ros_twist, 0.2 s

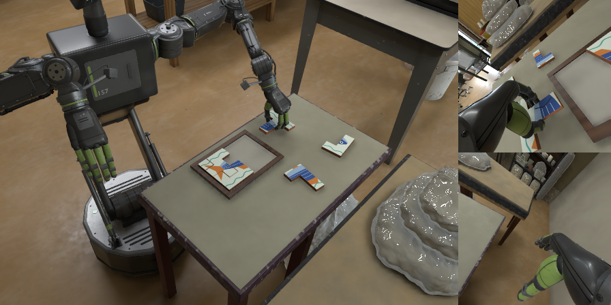R 447 -156 316, 0 0 -100, 100 0 0, 96, tips 15 -12 123, 21 106 124, 4 106 125, -13 107 122, -28 104 102. L 336 487 60, -2 -1 -100, -98 -21 2, 33, tips 15 -20 124, 23 -67 125, 6 -67 125, -10 -42 56, -22 -42 51. Base. Camera 1149 -254 1006, -58 39 -71, 53 85 3

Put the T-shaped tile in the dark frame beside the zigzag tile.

right_twist: {linear: {x: 0.000, y: 0.000, z: 0.000}, angular: {x: 0.00, y: 0.00, z: 0.00}}
right_gripper: {position: 0.096}
right_thumb: {thumb_x: 0.000, thumb_y: 0.000, thumb_z: 0.000}
right_index: {index_x: 0.000, index_y: 0.000, index_z: 0.000}
right_middle: {middle_x: 0.000, middle_y: 0.000, middle_z: 0.000}
right_ring: {ring_x: 0.000, ring_y: 0.000, ring_z: 0.000}
right_little: {little_x: 0.000, little_y: 0.000, little_z: 0.000}
left_twist: {linear: {x: 0.013, y: -0.104, z: 0.000}, angular: {x: 0.04, y: 0.03, z: 1.16}}
left_gripper: {position: 0.018}
left_thumb: {thumb_x: 0.000, thumb_y: 0.000, thumb_z: 0.000}
left_index: {index_x: 0.000, index_y: 0.000, index_z: 0.000}
left_middle: {middle_x: 0.000, middle_y: 0.000, middle_z: 0.000}
left_ring: {ring_x: 0.000, ring_y: 0.000, ring_z: 0.000}
left_little: {little_x: 0.000, little_y: 0.000, little_z: 0.000}
cmd_vel: {linear: {x: 0.000, y: 0.000}, angular: {z: 0.00}}
